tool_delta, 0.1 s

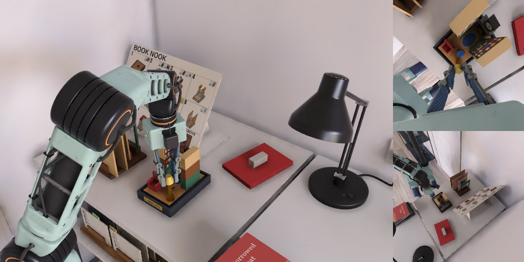R -95 705 814, -1 100 1, 90 0 43, 24. Base. Camera 817, -2 57 82, 100 3 0

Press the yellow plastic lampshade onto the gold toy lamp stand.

R500500498500500500476 B500500500
